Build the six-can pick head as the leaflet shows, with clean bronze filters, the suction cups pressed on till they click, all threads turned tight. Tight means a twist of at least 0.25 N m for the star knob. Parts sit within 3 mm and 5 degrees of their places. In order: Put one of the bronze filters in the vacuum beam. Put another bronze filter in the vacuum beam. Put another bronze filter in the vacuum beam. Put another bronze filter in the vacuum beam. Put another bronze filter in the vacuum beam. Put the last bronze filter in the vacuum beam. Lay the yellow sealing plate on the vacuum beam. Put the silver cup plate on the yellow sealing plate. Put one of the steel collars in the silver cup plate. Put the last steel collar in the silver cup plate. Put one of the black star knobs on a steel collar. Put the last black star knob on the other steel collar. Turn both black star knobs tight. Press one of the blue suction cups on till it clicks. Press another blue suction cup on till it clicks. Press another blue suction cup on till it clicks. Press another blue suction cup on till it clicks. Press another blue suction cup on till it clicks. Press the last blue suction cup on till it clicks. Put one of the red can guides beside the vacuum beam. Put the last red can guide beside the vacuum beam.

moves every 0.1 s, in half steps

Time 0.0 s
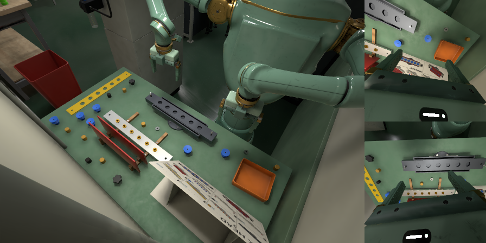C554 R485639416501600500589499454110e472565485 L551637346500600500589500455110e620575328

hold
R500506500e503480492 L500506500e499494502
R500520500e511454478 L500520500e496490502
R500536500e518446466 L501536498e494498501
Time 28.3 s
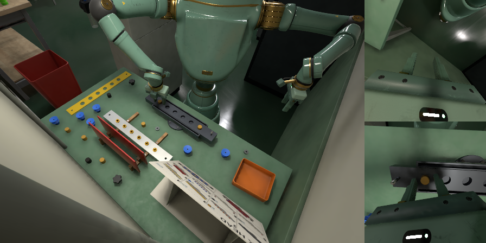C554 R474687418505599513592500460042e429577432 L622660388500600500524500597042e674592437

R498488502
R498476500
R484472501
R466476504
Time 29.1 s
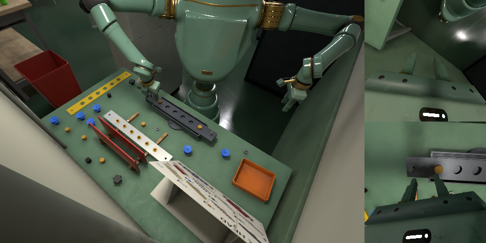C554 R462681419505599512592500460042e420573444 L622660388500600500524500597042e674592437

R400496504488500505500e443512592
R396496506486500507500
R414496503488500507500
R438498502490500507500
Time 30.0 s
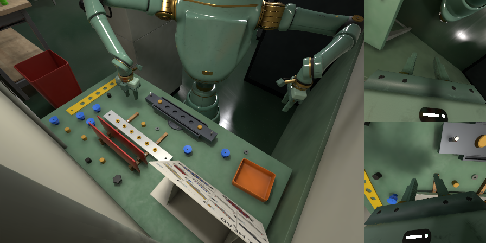C554 R437680420500600500592500460042e409576466 L622660388500600500524500597042e674592437

B500496503
B500486511
B501473521
B502463530
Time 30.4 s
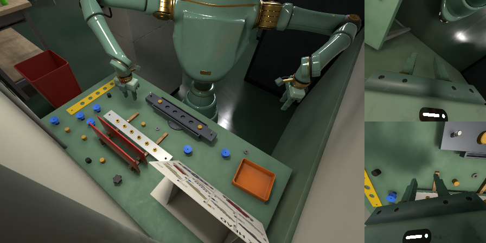C554 R435679418500600500593501463042e404576463 L621660392499600500521500598042e670592442

B503455536
B503452538
B502453537
B502458533
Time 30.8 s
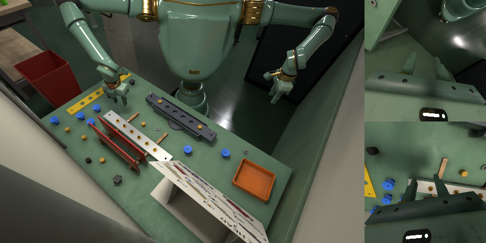C554 R423680408500600500596500473042e389576450 L610660402500600500511500599042e656592457

B502466527
B501477518
hold
hold
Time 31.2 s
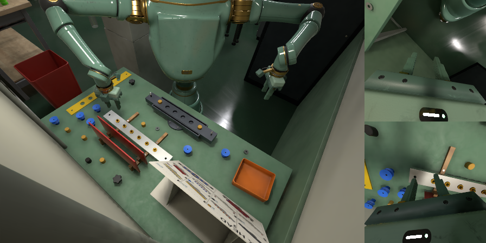C554 R417680403500600500598500478042e381576442 L605659407500600500505500600042e647592464

hold
hold
hold
hold
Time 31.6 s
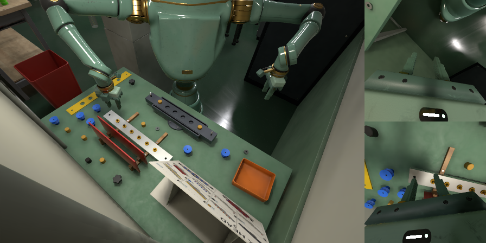C554 R418680403500600500598500478042e381576443 L605660407500600500505500600042e647592464

hold
hold
hold
hold
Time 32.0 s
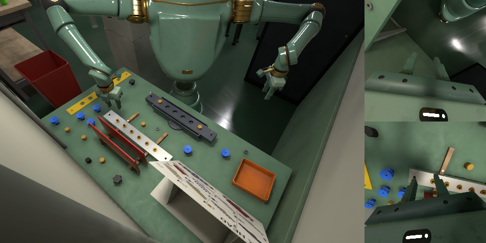C554 R418680403500600500598500478042e381576443 L605660407500600500506500600042e647592464

E490500
E465500
E431500
E401500
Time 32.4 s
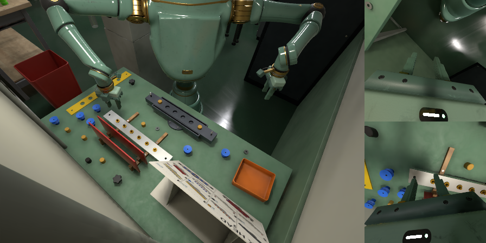C554 R418680403500600500598500478042e381576443 L605660407500600500506500600042e647592464

E385500
E388500
E411500
E445500
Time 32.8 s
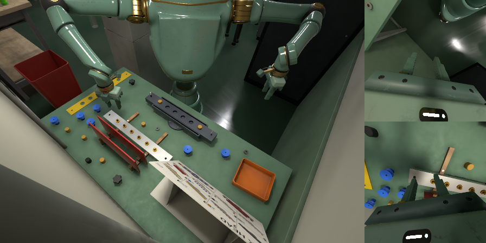C554 R418680403500600500598500478042e381576443 L605660407500600500506500600042e647592464

hold
hold
hold
hold
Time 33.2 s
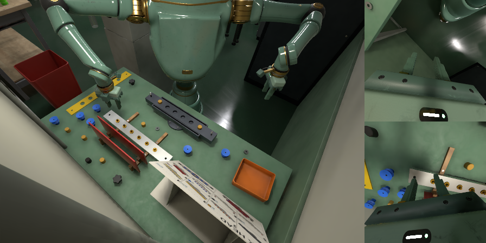C554 R418680403500600500598500478042e381576443 L605660407500600500506500600042e647592464

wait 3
R495498499
R483494494499504503500
R469488491496506505500
R457482486495510508500
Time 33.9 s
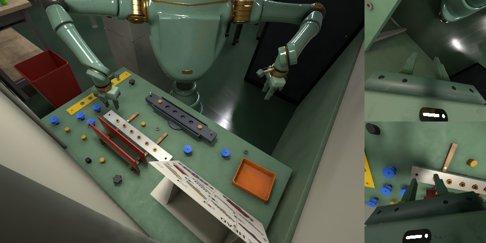C554 R414679402498600499597502476042e380576445 L605660407500600500506500600042e647592464

R443476483494512510500
R430472481494516510500
R423470483494518510500
R413468486494520510500
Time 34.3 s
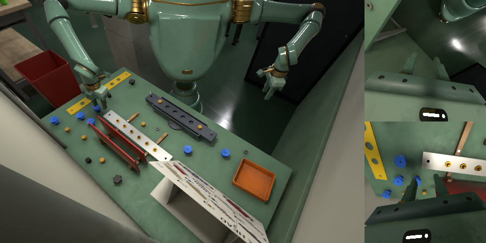C554 R401673398491600496594507466042e378575452 L605660407500600500506500600042e647592464

R412466492494522510500
R412466496495522508500e487504545
R414470500497522506500e485514546
R417474505498524504500e486522543
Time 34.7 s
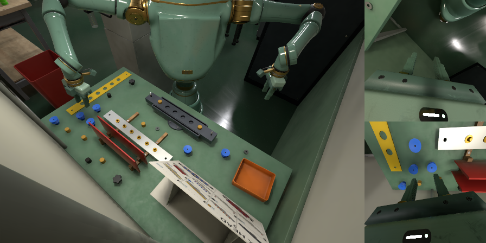C554 R383667396486599494587510452042e375577461 L605660407500600500506500600042e647592464

R424478510498524501500e487530540
R434486511500520500500e489536532
R447492508501516497500e491540524
R457498507501514495500e492544518
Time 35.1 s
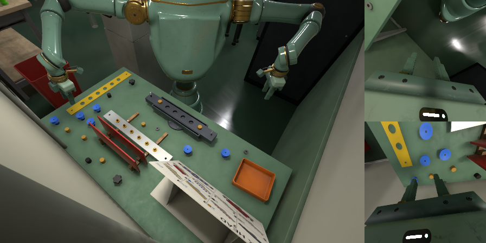C554 R369663398486599495579508439042e372584468 L605660407500600500505500600042e647592464

R469500502502512492500e494544510
R479504496502508492500e496544498
R488504491502506492500e498538492
R495502487502502492500
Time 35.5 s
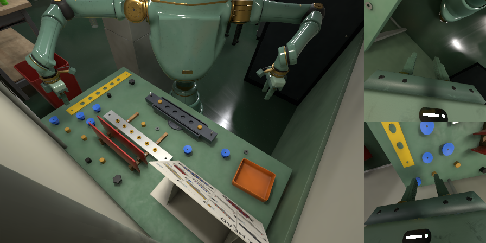C554 R364664397492600497575504434042e372592469 L605660407500600500506500600042e647592464

R498500485503500494500
R500498481503498494500e502530480
R502496480503498494500e503520477
R504494479501496495500
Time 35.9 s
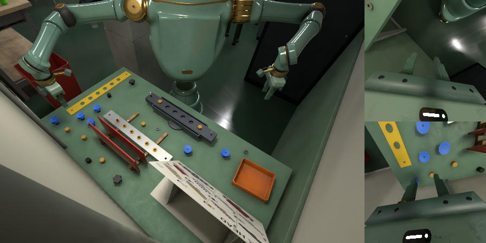C554 R364664393498600499576501435042e372598465 L605659407500600500506500600042e647591464

R506494483501496497500
R505494485501496497500
R503492489
R503496494
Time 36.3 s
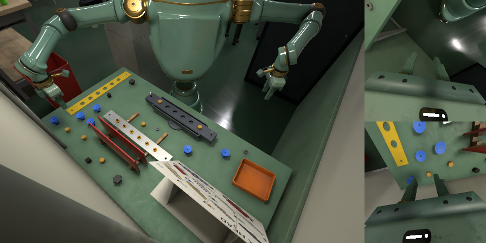C554 R365663390500600500578500437042e373601462 L605660407500600500506500600042e647592464

R501496497
R500498500
hold
hold
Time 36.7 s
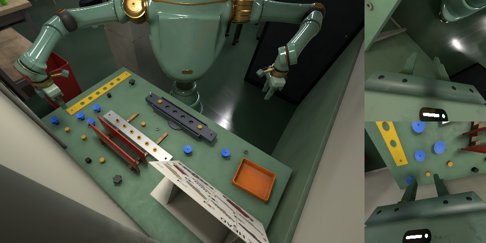C554 R365662389500600500578500437042e373601461 L605660407500600500506500600042e647592464

R493516492e502502487
R484536481500498500500
R476560468
R470580462
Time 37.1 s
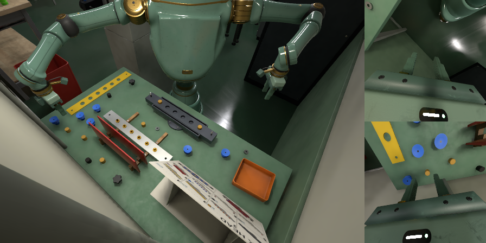C554 R361672385500600500578500438042e375604456 L605660407500600500505500600042e647592464

R471590463
R475590470
R485572483
R494552494
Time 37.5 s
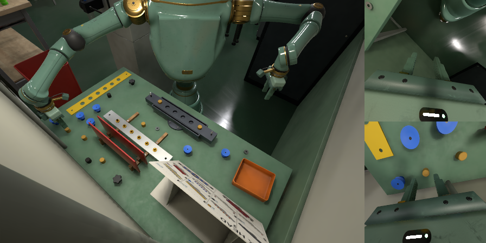C554 R357688379501600500578500438042e380615446 L605660407500600500506500600042e647592464

R498528501
hold
hold
hold
R502510499
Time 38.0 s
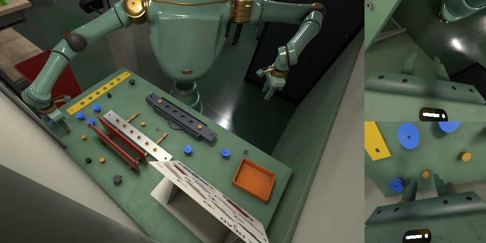C554 R357691380500600500578500438042e381616445 L605660407500600500506500600042e647592464

R502520499
R502528499
R502530499
R502526499
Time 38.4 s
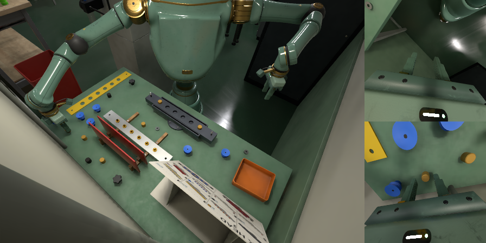C554 R358696379500600500578500438042e383619444 L605660407500600500506500600042e647592464

R500518500
R500508500
hold
R500500500
hold
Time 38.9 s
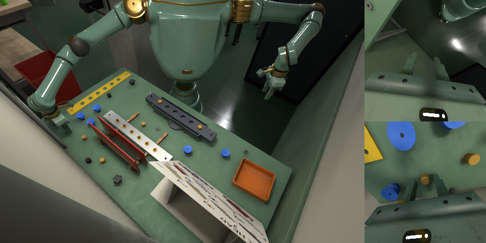C554 R358699379500600500578500438042e384620443 L605660407500600500506500600042e647592464

R500500500500500500460
R501498502500500500460
R501498502500500500478
hold
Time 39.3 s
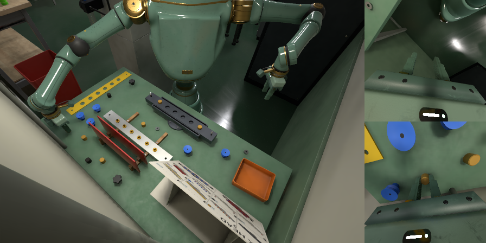C554 R358699379500600500578500438020e384620443 L605660407500600500506500600042e647592464

R500496500
R500480500
R500460500
R501432502
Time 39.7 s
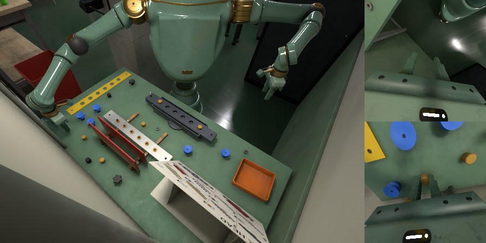C554 R358696379500600500578500438020e382618444 L605660407500600500506500600042e647592464

R501412502
R506400503
R517398501502498499500
R539404503502494499500
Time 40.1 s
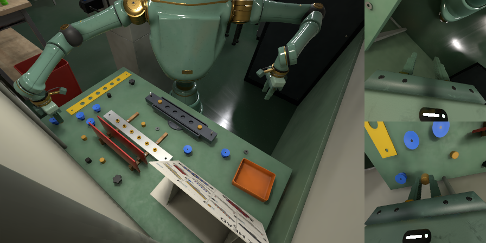C554 R359675379499600500579500438020e378610449 L605660407500600500506500600042e647592464

R560418504502492499500
R581440503502488499500
R595456504501486497500
R605472505501486497500
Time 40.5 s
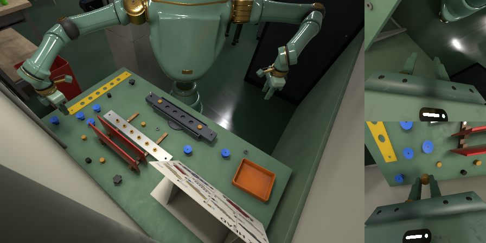C554 R372662380499600500583501444020e376605452 L605660407500600500505500600042e647592464

R607484504502486499500
R611492504502484499500
R611498504501484497500
R611500504499484498500
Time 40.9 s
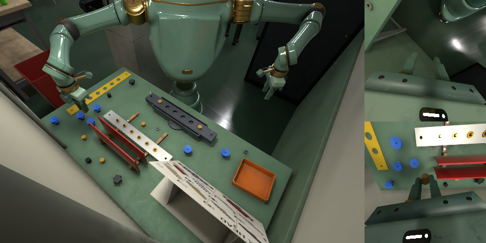C554 R397659381499600500589500454020e377606450 L605660407500600500506500600042e647592464

R610500505500484500500
R612500505502484499500
R611500504502484499500
R611500504499484498500
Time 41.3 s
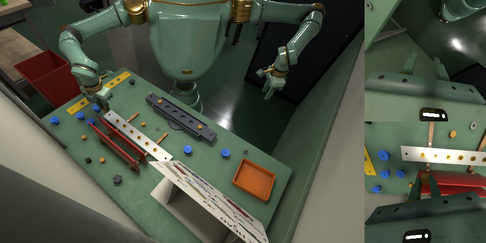C554 R417659381499600500593501463020e381609442 L605660407500600500506500600042e647592464

R610500505499484498500
R610498505502484499500
R610498505502484499500
R607500504500486500500
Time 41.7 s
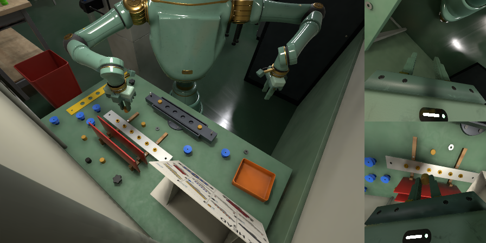C554 R443659382500600500597501476020e389613430 L605660407500600500506500600042e647592464

R607500504499486498500
R608498506499484498500
R610498505500484500500
R610500505500484500500e579510444
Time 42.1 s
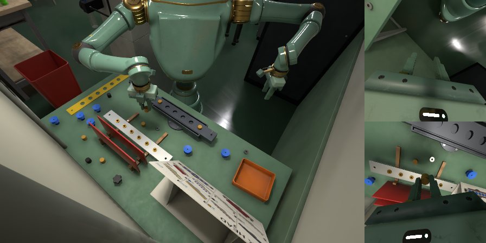C554 R466659383499600500599501487020e403614417 L605660407500600500506500600042e647592464

R607500504499484498500e578510451
R608502506499484498500e585510455
R607502504499484498500e589508459
R609510503500484500500e595512467
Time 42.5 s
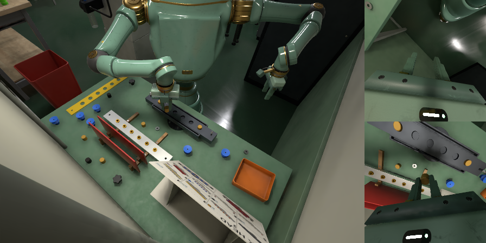C554 R489660384500600500600500498020e421616407 L605660407500600500506500600042e647592464

R607520504499486498500e595520476
R598536505499486498500e589532489
R586550505499488498500e582542500
R565564503499490498500e565552512
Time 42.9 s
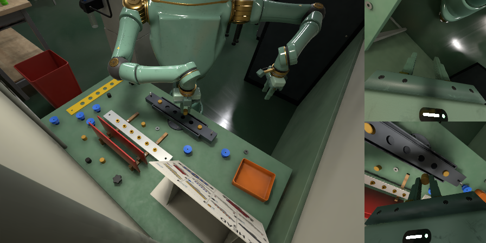C554 R507665385499600501600501507020e440621403 L605660407500600500506500600042e647592464

R543572502499494498500
R521564499
R504546500497498499500
R498524501
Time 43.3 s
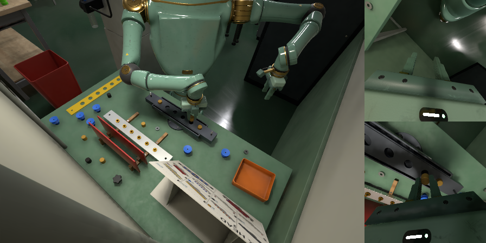C554 R516679385500600500599500511020e447630407 L605660407500600500506500600042e647592464

hold
hold
hold
R499502498
R499506498
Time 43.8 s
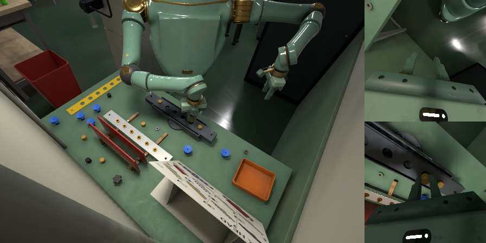C554 R516680385500600500599500511020e447631407 L605660407500600500506500600042e647592464

R498510501
R498510501
R498510501
R500510500
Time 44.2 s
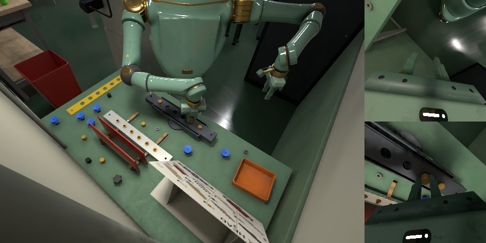C554 R515683385500600500599500511020e447632408 L605660407500600500506500600042e647592464

R500510500
R500510500
R498510501
R498510501
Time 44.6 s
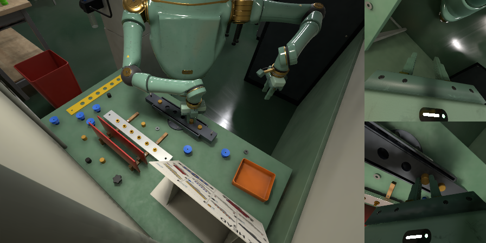C554 R516685385500600500599500511020e447633409 L605660407500600500506500600042e647592464

R498510501
R500510500
R500506500
R500498500
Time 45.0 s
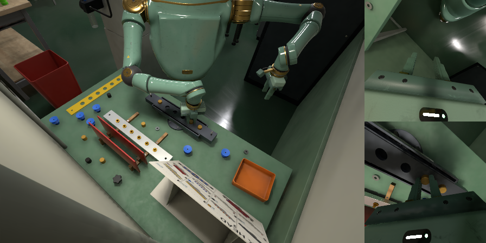C554 R515687385500600500599500511020e447634409 L605660407500600500506500600042e647592464

hold
hold
hold
hold
hold
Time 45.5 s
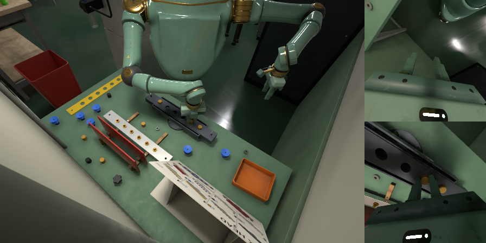C554 R516686385500600500599500511020e447634409 L605660407500600500506500600042e647592464

R500500500500500500522
hold
hold
hold
R498496501
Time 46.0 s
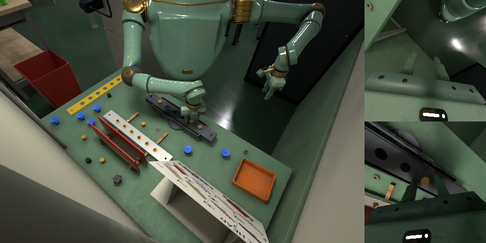C554 R516687385500600500599500511042e447634409 L605660407500600500506500600042e647592464

R498482501
R497462499
R488438495500498500500
R476420491499494498500
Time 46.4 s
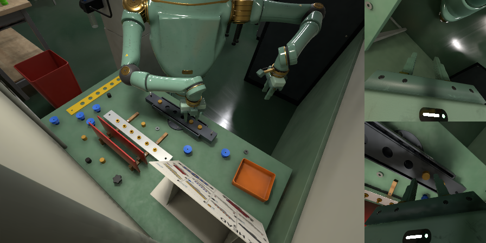C554 R514679385500600499599500512042e445630407 L605660407500600500506500600042e647592464

R453422479499490498500
R432430468498486497500
R415450462498482497500e429482505
R405466457498480497500e426496516
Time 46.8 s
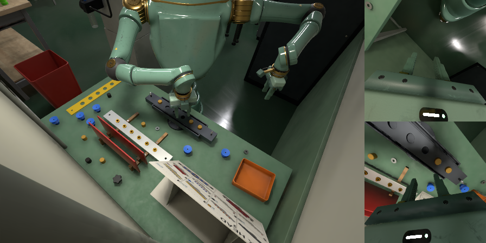C554 R502665378503600497598498521042e433622405 L605660407500600500506500600042e647592464

R399482455498478497500e426504525
R399492455495478496500e431508529
R399498455494478497500e437512530
R399498455494478497500e444510531
